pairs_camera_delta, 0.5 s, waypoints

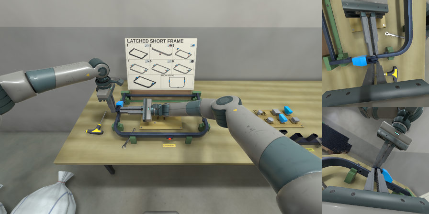R -219 19 762, -100 0 0, 0 -92 40, 9. L -269 15 757, 0 71 71, 0 71 -71, 8. Base. Head 0 45. Camera 638, 0 -70 -71

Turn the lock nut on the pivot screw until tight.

R: position x=+0 y=+0 z=+1 rotation rx=+3.5 ry=+0.0 rz=+0.0 grip=-9 | L: position x=+0 y=+0 z=+0 rotation rx=+0.2 ry=+0.1 rz=+0.1 grip=-8
